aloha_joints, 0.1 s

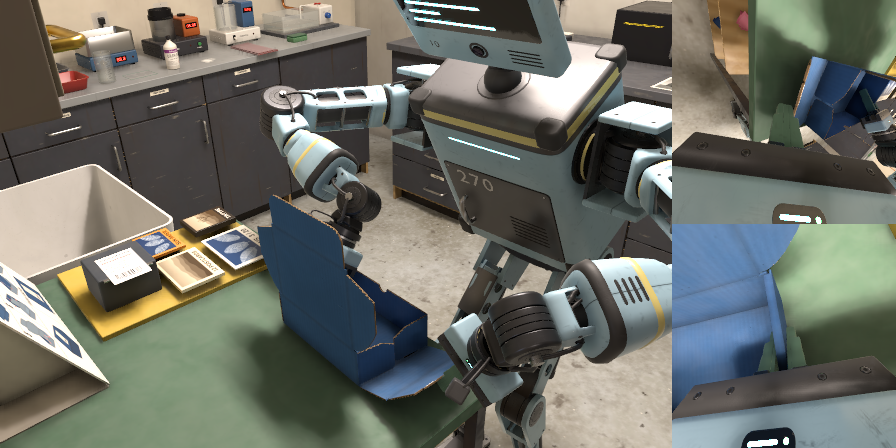R joints 126 31 -113 120 45 -75 107, 536 -113 881, 64 -1 -77, -8 -100 -5, 9. L joints 121 52 -98 85 124 -70 20, 559 245 922, -4 -55 -83, -7 -83 56, 0. Torso joints 390. Base. Camera 1094 653 1562, -56 -68 -48, -75 66 -5
[2.105, 0.915, -1.713, 1.480, 2.158, -1.217, 0.347, 0.00, 2.193, 0.533, -1.975, 2.090, 0.779, -1.303, 1.871, 0.08, 0.390, 0.000, 0.000, 0.000]

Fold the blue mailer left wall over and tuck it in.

[2.147, 0.876, -1.714, 1.522, 2.119, -1.218, 0.448, 0.00, 2.193, 0.504, -1.981, 2.077, 0.783, -1.332, 1.866, 0.00, 0.389, 0.000, 0.000, 0.000]
